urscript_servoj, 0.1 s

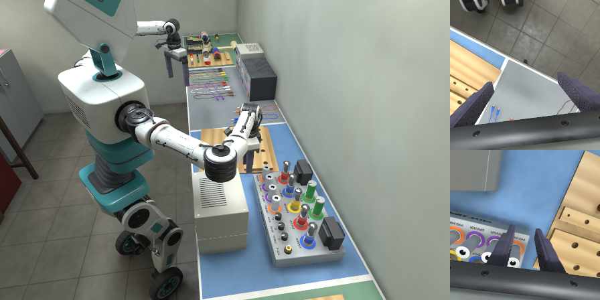R joints 95 83 -99 114 89 -86 62, 375 -412 135, 1 0 -100, 52 85 0, 39. L joints 113 36 -99 92 -71 95 -125, 480 177 284, 0 0 -100, 0 100 0, 128. Torso joints 367. Base. Camera -259 -953 916, 52 56 -64, 72 -69 -1
servoj([1.6643, 1.4549, -1.7294, 1.9912, 1.5484, -1.5014, 1.0841]) # right
rq_move(177) # right
servoj([1.9799, 0.6348, -1.7286, 1.6009, -1.2429, 1.6499, -2.1879]) # left
rq_move(0) # left
set_torso([0.367])
set_base([0.000, 0.000, 0.0000])

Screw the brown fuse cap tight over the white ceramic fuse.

servoj([1.7656, 1.3198, -1.8481, 2.0169, 1.5751, -1.4657, 1.2192]) # right
servoj([1.9779, 0.6344, -1.7114, 1.5952, -1.2431, 1.6661, -2.1875]) # left
set_torso([0.361])
set_base([0.000, 0.000, -0.0001])
